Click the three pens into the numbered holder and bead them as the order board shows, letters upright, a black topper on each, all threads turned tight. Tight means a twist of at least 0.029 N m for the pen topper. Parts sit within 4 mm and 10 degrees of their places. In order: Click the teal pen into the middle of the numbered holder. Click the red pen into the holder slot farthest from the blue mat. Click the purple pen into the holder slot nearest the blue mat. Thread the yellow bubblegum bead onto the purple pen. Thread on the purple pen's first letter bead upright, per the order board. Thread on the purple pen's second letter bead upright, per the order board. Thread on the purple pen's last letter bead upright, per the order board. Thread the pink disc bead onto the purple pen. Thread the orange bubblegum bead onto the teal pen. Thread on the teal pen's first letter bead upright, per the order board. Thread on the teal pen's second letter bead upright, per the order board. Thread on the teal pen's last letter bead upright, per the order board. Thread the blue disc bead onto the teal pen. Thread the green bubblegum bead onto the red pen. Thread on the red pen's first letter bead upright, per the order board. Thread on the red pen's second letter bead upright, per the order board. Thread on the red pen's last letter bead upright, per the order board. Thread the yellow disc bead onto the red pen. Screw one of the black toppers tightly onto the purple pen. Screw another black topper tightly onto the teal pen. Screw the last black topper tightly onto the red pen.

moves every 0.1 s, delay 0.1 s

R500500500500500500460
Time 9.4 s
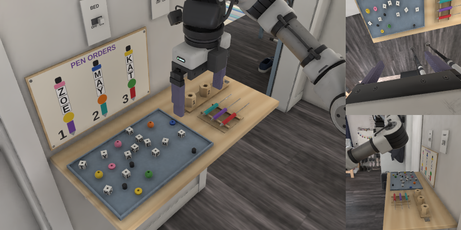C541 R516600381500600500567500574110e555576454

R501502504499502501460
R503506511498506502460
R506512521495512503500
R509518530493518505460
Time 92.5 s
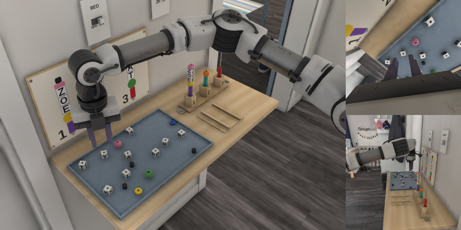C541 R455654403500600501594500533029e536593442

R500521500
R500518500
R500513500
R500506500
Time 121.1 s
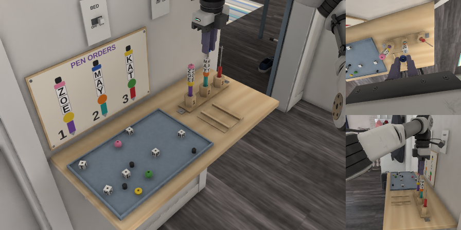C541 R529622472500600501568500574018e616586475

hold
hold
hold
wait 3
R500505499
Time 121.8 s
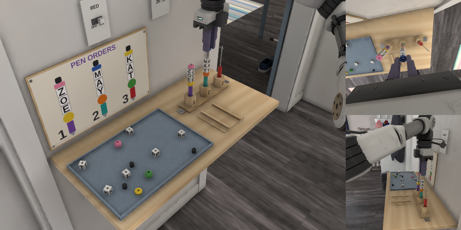C541 R529622474500600501564500577018e617587475

R499510499
R499512500
R500511500
R500511500
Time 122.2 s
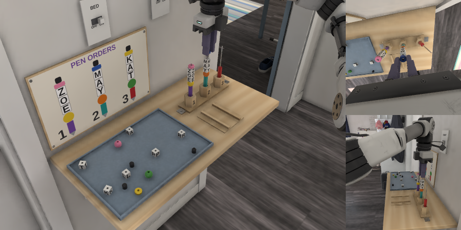C541 R529626474500600500564500577018e617588476

R500510500
R500506500
hold
hold
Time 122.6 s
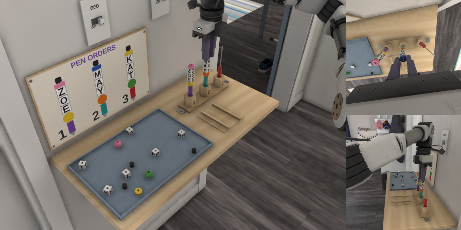C541 R529630474500600500564500577018e617590476

R500500500500500500511
hold
hold
hold
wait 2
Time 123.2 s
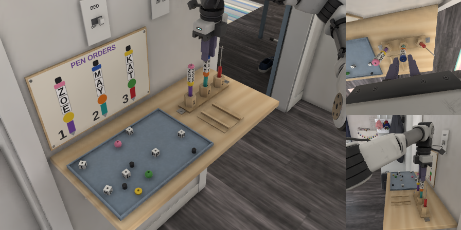C541 R529630474500600501564500577029e617590476

hold
hold
R499492499
R498484495
R492483483
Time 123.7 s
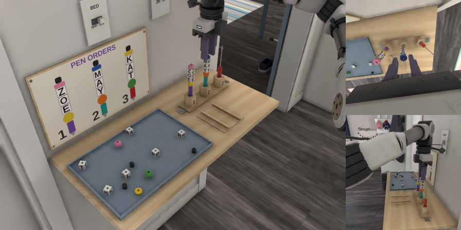C541 R529627473500600501564500577029e617590476

R485488470
R479498458500501499500
R476508451
R475516448500501500500
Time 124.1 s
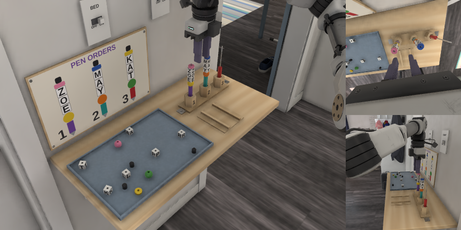C541 R522624459500600501565499576029e610585475

R476520448
R476522449499502500500
R475522449
R475522450500501501500
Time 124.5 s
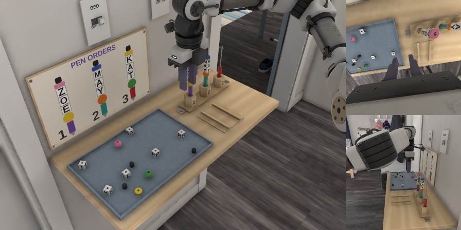C541 R511633436501600500566499575029e594585474

R475522449500501501500e457499488
R475521449
R475521449499501500500
R476521450
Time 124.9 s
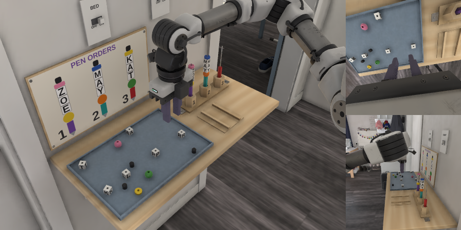C541 R500643414500600501567499574029e574585469

R476521450500501501500
R478519454500502501500
R481517461
R486512472
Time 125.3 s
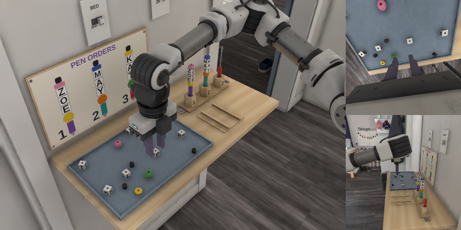C541 R490652393500600501569499573029e554587458

R491507482
R496504492
hold
R500500500
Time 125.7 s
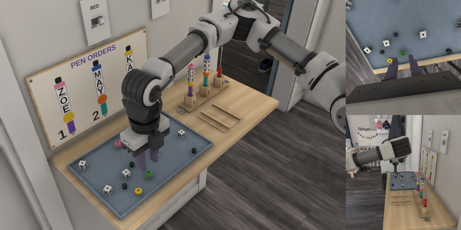C541 R487655386500600500569500572029e547589453

R500499500
hold
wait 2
R500507500
R499514500
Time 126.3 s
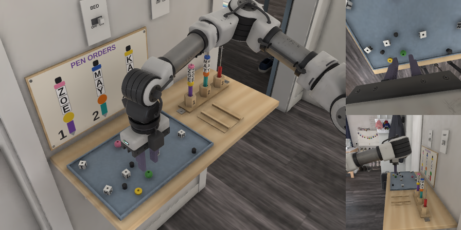C541 R487655386499600500569500573029e547589453

R499519500
R500521500
R501518500
R500513500
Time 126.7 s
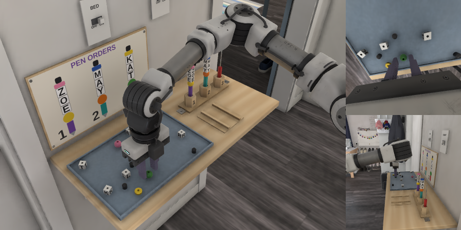C541 R486664386500600500569500573029e546594453

hold
R500502499
R500500500500500500471
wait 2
R500500500
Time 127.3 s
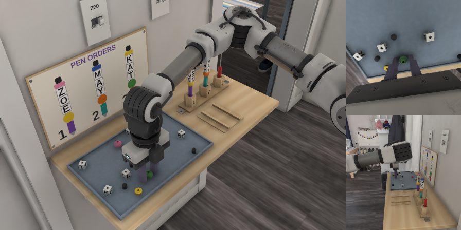C541 R486665386500600500569500573029e545595453

hold
hold
hold
hold
R500491501
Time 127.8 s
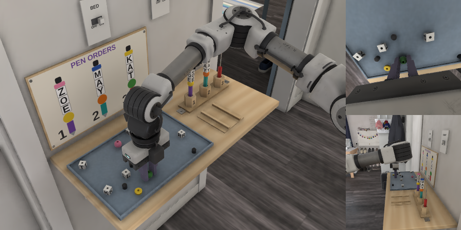C541 R486665386500600500569500573018e545595453

R502481504
R509474516
R516473530
R522474541500499500500
